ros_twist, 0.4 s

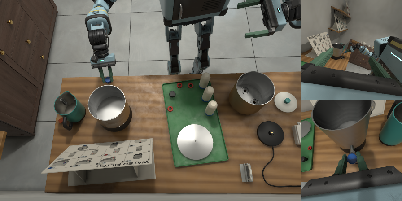R 321 -511 142, 66 -3 -75, -6 -100 -1, 29. L 367 55 471, -7 -99 -9, -99 6 12, 110. Base. Camera 869 -331 1148, -37 1 -93, 18 98 -6

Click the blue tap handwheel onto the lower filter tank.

right_twist: {linear: {x: 0.051, y: -0.005, z: -0.007}, angular: {x: 0.00, y: 0.00, z: 0.00}}
right_gripper: {position: 0.000}
left_twist: {linear: {x: 0.000, y: 0.000, z: 0.000}, angular: {x: 0.00, y: 0.00, z: 0.00}}
left_gripper: {position: 0.110}
cmd_vel: {linear: {x: 0.000, y: 0.000}, angular: {z: 0.000}}
